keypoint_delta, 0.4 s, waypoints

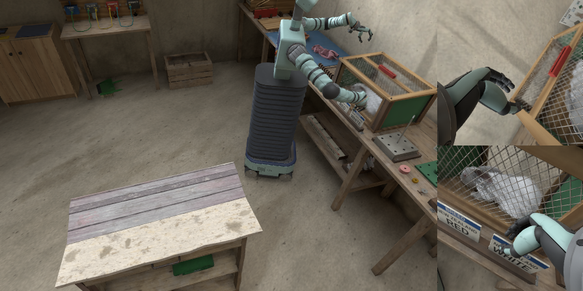R 928 1159 1499, -15 92 35, 96 5 26, 20, tips 13 24 104, 17 56 105, 3 57 105. L 1013 847 1877, 37 93 -7, -92 37 15, 33, tips 12 -16 104, 18 -62 105, 3 -62 105. Base. Camera 1241, 0 71 71, 100 0 0

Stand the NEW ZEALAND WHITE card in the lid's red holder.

R498541499503499501494499498t499502500i500500500m500499500 L499500500497501500505498499t500500500i500500500m500499500 B500500500
